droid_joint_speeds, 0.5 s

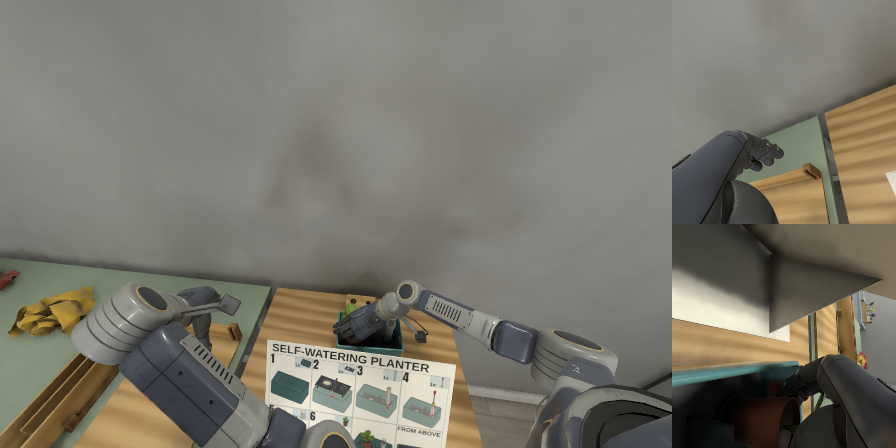R joints 55 57 -103 69 109 -48 -129, 511 -169 102, 51 16 -84, -40 91 -7, 51, tips 19 12 125, 21 79 127, 4 77 126, -13 107 122, -28 104 102. L joints -61 54 68 124 -40 -98 -38, 440 169 350, 0 0 -100, -100 0 0, 96, tips 15 12 123, 21 -106 124, 4 -106 125, -13 -107 122, -28 -104 102. Torso joints 740. Base. Camera 119 -21 816, 79 -17 -60, -21 -98 0

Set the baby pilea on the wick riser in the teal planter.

[0.13, -0.14, 0.07, -0.04, 0.06, -0.03, -0.29, 0.63, 0.000, 0.000, 0.000, 0.000, 0.000, 0.000, 0.000, 0.000, 0.000, 0.000, 0.000, 0.000, 0.000, 0.000, 0.000, 0.00, 0.00, 0.00, 0.00, 0.00, 0.00, 0.00, 0.00, 0.000, 0.000, 0.000, 0.000, 0.000, 0.000, 0.000, 0.000, 0.000, 0.000, 0.000, 0.000, 0.000, 0.000, 0.000, 0.000, 0.000, 0.000, 0.000]
